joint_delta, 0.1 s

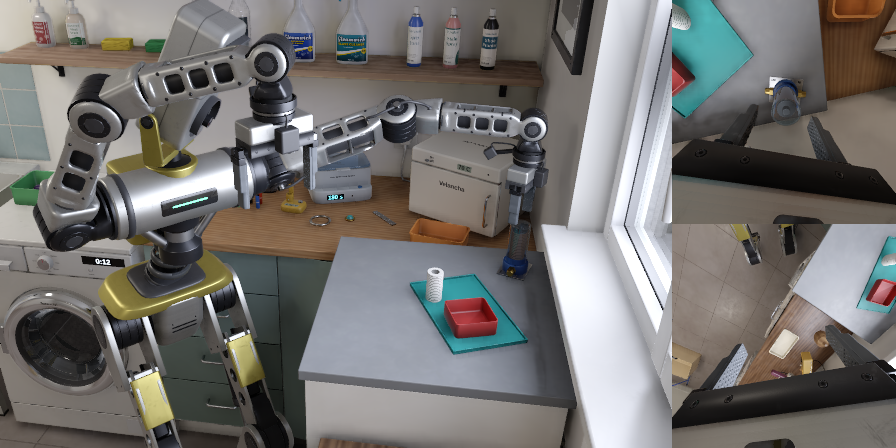R joints 150 -7 -126 51 -21 104 -134, 403 26 398, 0 0 -100, 0 100 0, 110. L joints -45 116 20 37 123 -89 -21, 373 681 154, 0 0 -100, -31 95 0, 70. Torso joints 348. Base. Camera 1247 -472 851, -72 52 -46, 59 81 0

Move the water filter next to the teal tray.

R500500500499500501500500 L480504507482509503489500 B500500500
